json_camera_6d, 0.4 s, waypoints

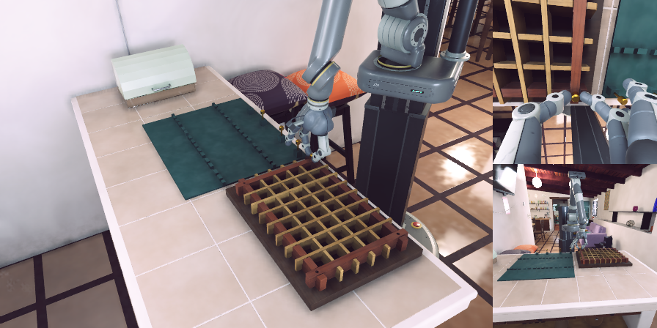R 207 -33 1249, 2 77 64, -45 -56 70, 14, tips 0 -18 174, 30 94 177, 0 19 178, -30 103 173. Base. Camera 794, -6 -81 -58
{"arm": {"position": [0.207, -0.033, 1.249], "rotation": [-0.895, 0.300, -0.331, -0.446, -0.564, 0.695], "gripper": 0.014, "thumb": [0.000, -0.018, 0.174], "index": [0.030, 0.094, 0.177], "middle": [0.000, 0.019, 0.178], "ring": [-0.030, 0.103, 0.173]}, "base": [0.000, 0.000, 0.000]}

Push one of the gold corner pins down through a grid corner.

{"arm": {"position": [0.207, -0.034, 1.249], "rotation": [-0.896, 0.299, -0.330, -0.445, -0.570, 0.691], "gripper": 0.025, "thumb": [0.000, -0.028, 0.176], "index": [0.030, 0.095, 0.176], "middle": [0.000, 0.020, 0.177], "ring": [-0.030, 0.103, 0.173]}, "base": [0.000, 0.000, 0.000]}
